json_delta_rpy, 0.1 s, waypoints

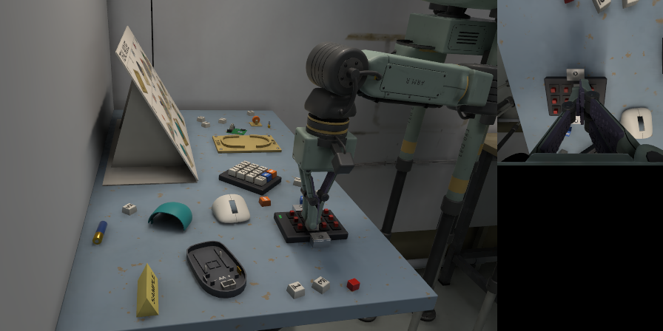R 630 478 44, 1 1 -100, 100 8 1, 0. Base. Camera 843 1054 396, -15 -90 -41, -99 13 7

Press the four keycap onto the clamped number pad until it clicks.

{"arm": {"position": {"x": -0.8, "y": 0.6, "z": -3.0}, "rotation": {"roll": -0.3, "pitch": 0.5, "yaw": 0.0}}}
